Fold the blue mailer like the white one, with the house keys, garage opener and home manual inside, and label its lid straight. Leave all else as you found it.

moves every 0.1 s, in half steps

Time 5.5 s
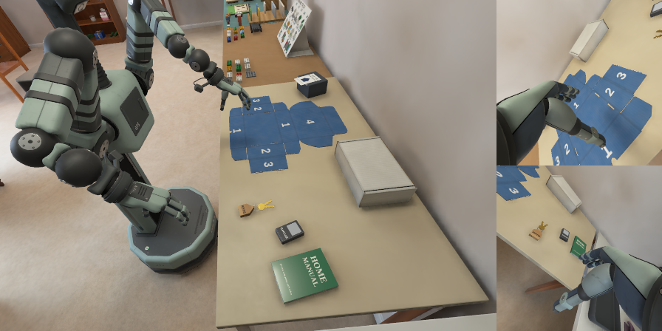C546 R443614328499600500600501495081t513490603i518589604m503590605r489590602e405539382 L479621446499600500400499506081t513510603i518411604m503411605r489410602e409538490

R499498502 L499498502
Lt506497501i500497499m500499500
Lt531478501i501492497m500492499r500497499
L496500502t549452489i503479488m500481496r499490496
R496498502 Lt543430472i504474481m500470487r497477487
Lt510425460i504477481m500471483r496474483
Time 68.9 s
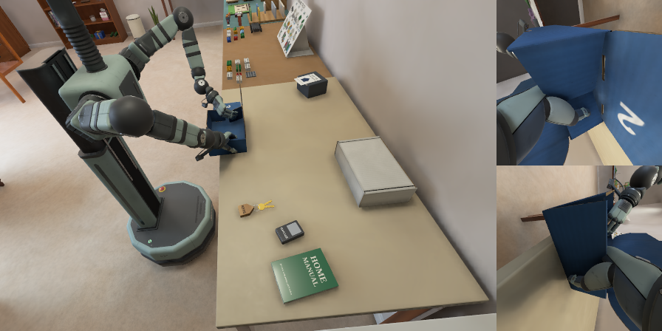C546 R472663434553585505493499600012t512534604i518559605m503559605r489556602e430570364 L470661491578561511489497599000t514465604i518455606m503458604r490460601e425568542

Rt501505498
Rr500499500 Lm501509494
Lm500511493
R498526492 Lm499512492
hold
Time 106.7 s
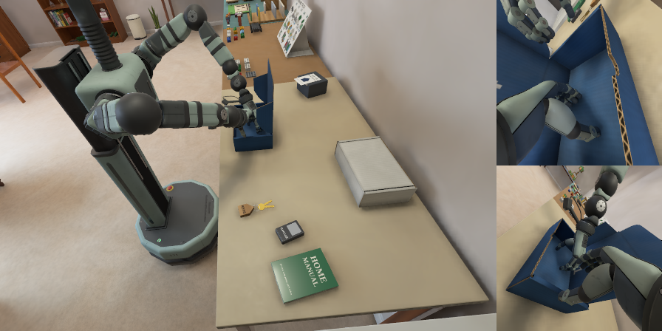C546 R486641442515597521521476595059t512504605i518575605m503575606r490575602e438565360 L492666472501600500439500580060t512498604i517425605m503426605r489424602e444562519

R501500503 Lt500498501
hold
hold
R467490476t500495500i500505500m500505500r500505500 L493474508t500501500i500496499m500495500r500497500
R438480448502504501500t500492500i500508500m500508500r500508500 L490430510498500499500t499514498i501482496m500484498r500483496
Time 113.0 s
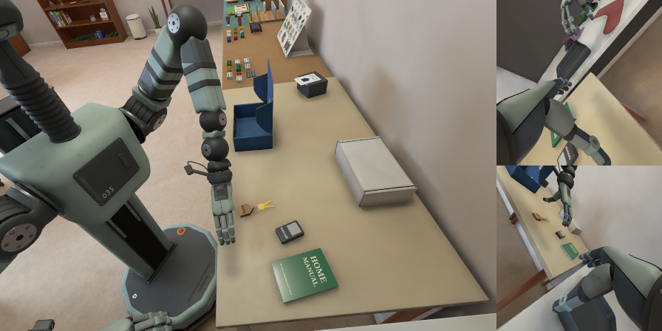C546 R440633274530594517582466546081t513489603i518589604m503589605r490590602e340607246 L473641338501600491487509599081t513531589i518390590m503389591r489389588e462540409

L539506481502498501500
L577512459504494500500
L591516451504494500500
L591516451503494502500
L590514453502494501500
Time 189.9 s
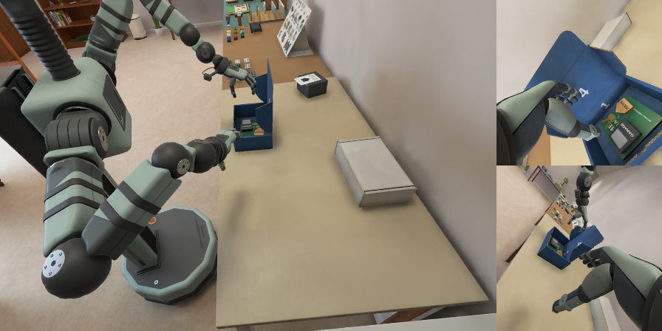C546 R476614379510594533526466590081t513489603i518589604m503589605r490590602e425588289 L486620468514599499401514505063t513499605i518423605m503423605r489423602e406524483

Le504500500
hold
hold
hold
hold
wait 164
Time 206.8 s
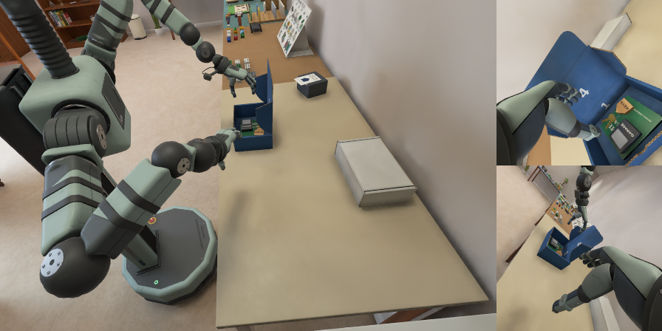C546 R476614379510594533526466590081t513489603i518589604m503589605r490590602e425588289 L486619468514599499401514505063t513499605i518423605m503423605r489423602e407524483

R509512521500498500500 L513480501t500501500i500499500m500498500r500498500
R523526541e535364511 L531462499t500505500i500496500m500495500r500495500
R529532547501498498500e552346535 L537456500t500508500i500494501m500492500r500492500
R530540559501496498500e578372568 L544450500501500498500t500510499i500490500m500490500r500493500
R537546572501494498500e598412594 L554440499i500492499m500492500r500492500
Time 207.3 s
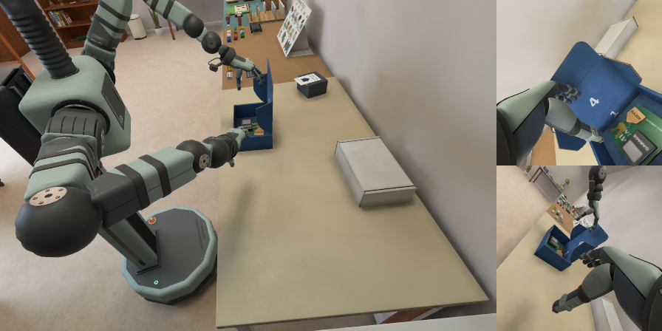C546 R482621389509594533524466591081t513489603i518589604m503589605r490590602e436559297 L495610468514599499401514505079t513506604i518415606m503416606r489416602e407523480

R541552581504492498500 L558434499t500504499
R543554585504492498500 L561432498
R543554585503494499500 L562430497m500498500
R540554586503494499500 L559428497m500498499
R535560583504494498500 L542448499
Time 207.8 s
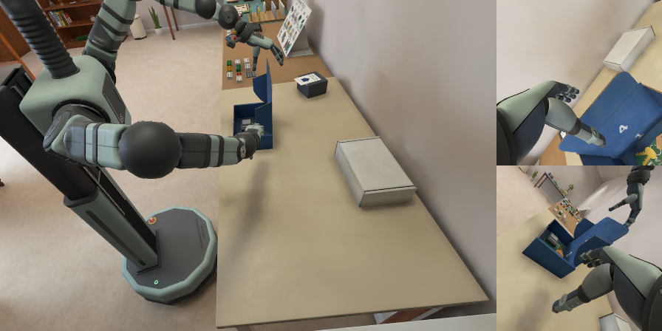C546 R494636412506593536518464592081t513489603i518589604m503589605r490590602e460558324 L512592467514599499401514505081t513510603i518411604m503411606r489410602e412525474

R526568575 L516476500
R513552554501498498500
R502522524 Lm500501500
hold
hold
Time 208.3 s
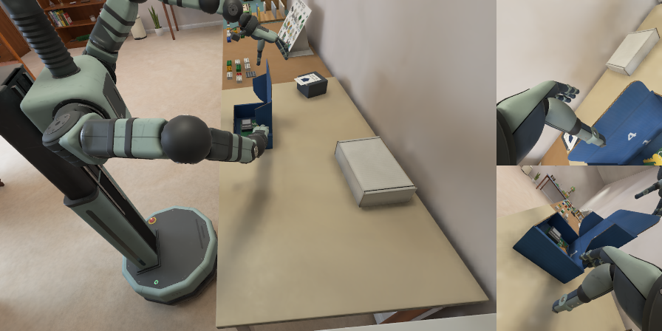C546 R498647423506593537516463592081t513489603i518589604m503589605r490590602e467566336 L515589467514599499401515505081t513510603i518411604m503410605r489410602e413526473

hold
hold
hold
R499498502 L496500502
R499498502 L496500502
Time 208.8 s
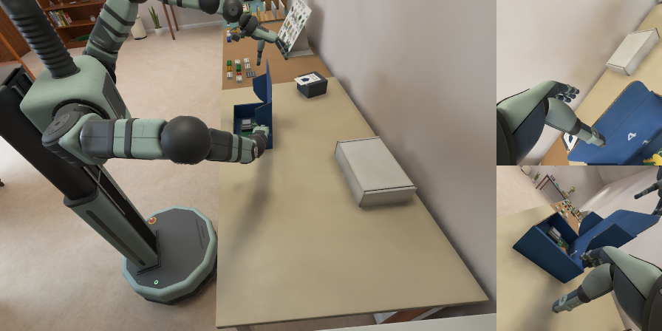C546 R499647423507593537516463591081t513489603i518589604m503589605r490590602e467566336 L515589467514599499401514505081t513510603i518411604m503411605r489410602e413526473

hold
hold
hold
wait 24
R500514512 L533498503
R501530522 L566502506
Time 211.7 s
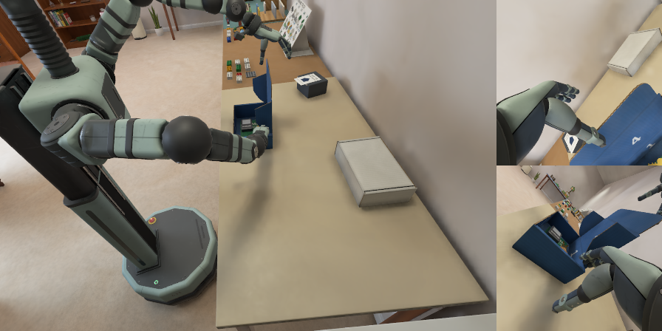C546 R499649425507593537515463591081t513489603i518589604m503589605r490590602e467567338 L520589468515599500401515505081t513510603i518411604m503411605r489410602e415528473

R502530520 L565522508
R500520512 L541534505
L499528502
R493502500m500500501 L465518501
L446512501
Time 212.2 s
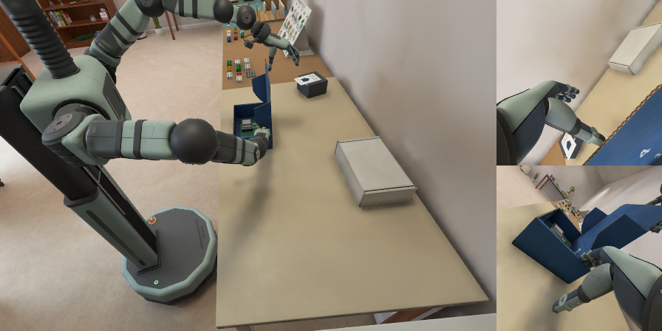C546 R499652427507593537516462591081t513489603i517589604m503590605r490590602e468571341 L523596468515599500401515505081t513510603i518411604m503411605r489410602e422536472

L442512501
L437516501
L431520499501500498500
L425526498
Rm500499500 L422534499499500497500t500502499
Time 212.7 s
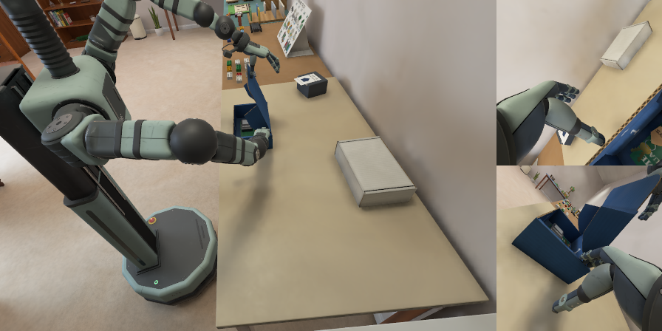C546 R499652427507592537516462591081t513489603i518589604m503590605r490590602e468571341 L505602468516599500401516505081t513509604i518411604m503411605r489410602e411525476

L423544502499500497500
Rm501498501 L424550500t500503499
L429558498500502500500e490502525
L436566495t500504499
L443572488t500503499
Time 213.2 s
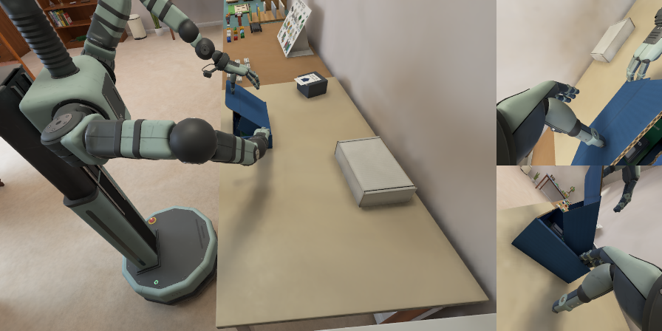C546 R499652427507593537516462591081t513489603i518589604m504591605r490590602e468571341 L486617467518598500402518506081t512511603i518411604m503411605r489410602e405522482

L451574481501500503500
L459574474501500505500
R500498500m500497500 L467572469500500507500
R508480502492504502500 L473568466499500509500t501500500
R520460509485510505500 L478566466499498509500t502499500
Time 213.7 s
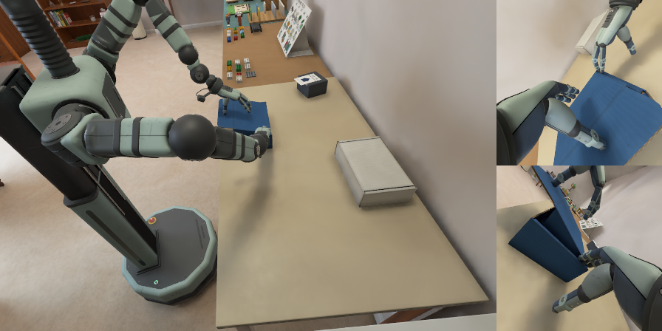C546 R501650427506594534518466592081t513489603i518588605m504588605r490590602e468569341 L477637459511599500401511505081t512512602i518411604m503411605r489410602e414529479

R530458529480514507500m500499500 L485558470499498509500
R536472546474514508500m500501500 L489548475499500509500t502499500
R540482555473516507500 L492528486t502499500
R540484555473516507500 Lt502498500
R540482555473516507500m500501500 L497500501500500500500t502497501
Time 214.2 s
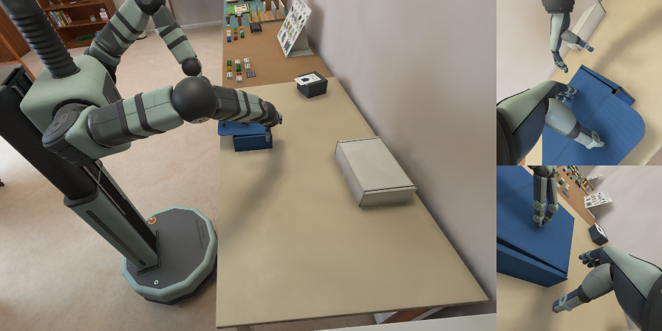C546 R512644439502600509533491594081t513489603i518589604m504589605r490590602e468560360 L475645454506600500400506505081t513511602i518411604m503411605r489410602e421535474

R536482553475516507500 Lt501495502
R520488533485510503500 Lt501495502
R504496509 Lt501494502
hold
hold
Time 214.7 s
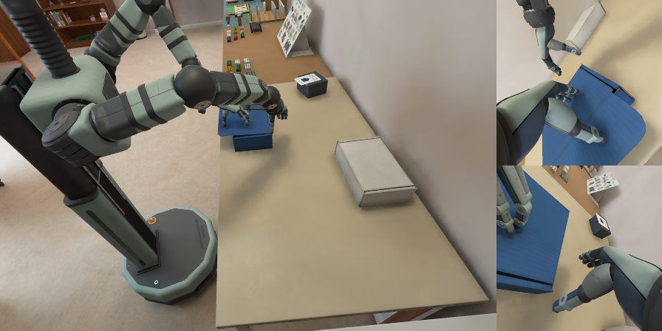C546 R516642444500600500539500592081t513489603i518589604m504590605r490590602e466560373 L475645454505600500400505505081t514506604i518411604m503411605r489410602e421535474

R498498499 Lt500498500
hold
L498498499t499499499
Lt499500499
Lt499501499
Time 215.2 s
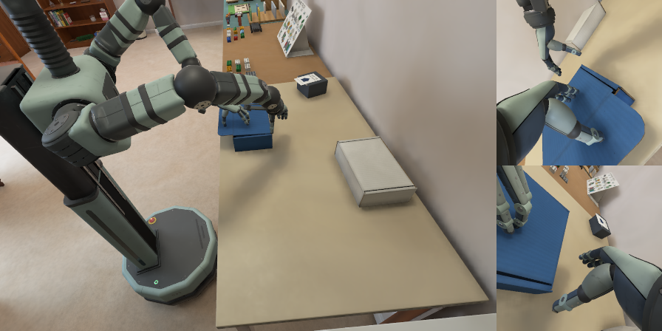C546 R516642444500600500539500592081t513489603i518589604m504590605r490590602e466560373 L475645454505600500400505505081t513505603i518411604m503411605r489410602e420535474

hold
hold
hold
R482532499500498500500 L491514495500498500500
R467560497500496500500e508536498 L485528494499496497500
R463546497e505522491 L489528496499496486500
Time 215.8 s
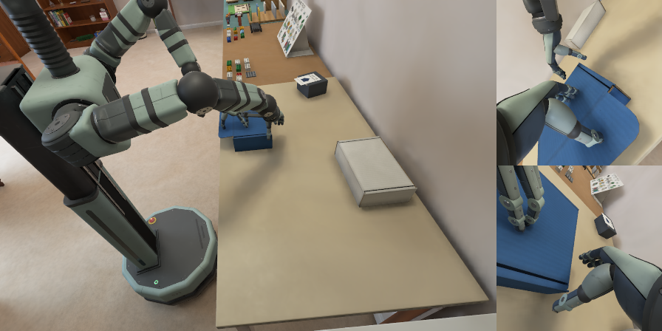C546 R511650444500600500537500593081t513489603i518589604m504590605r490590602e467563373 L474649454508600500400508503081t512506603i518411604m503411605r489410602e422537473

R467514497e502502492 L495522497500498472500
R478500499 L494524499498500467500t501503500
L496524500498502467500i500502501m500501501
L497526501498502467500t502496502i500505502m500504501
L500522500499500469500t501486503i500510502m500506501
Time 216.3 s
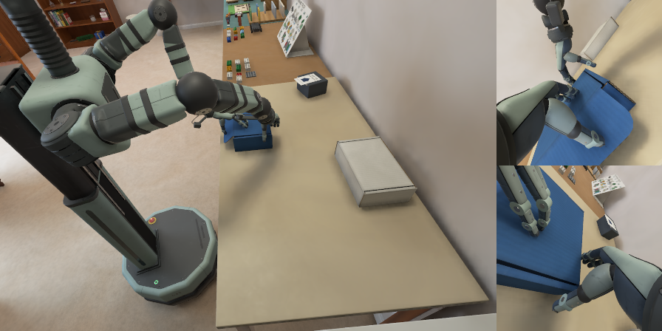C546 R508651444500600500537500593081t513489603i517589604m504590605r490590602e468563371 L474652453537593499407537503081t512509603i518412605m503410605r489410602e427547475

L496510500500498493500t501482503i500511503m500507501e506522513
L493496500501500519500t501485503i500509502m500505501e485488530
L488490500500500528500t501490503i500505502m500503501
L478486499502500529500t501496502i500503501m500502501
Ri501500500 L464486498t501501500i499500500m500501500e485474505
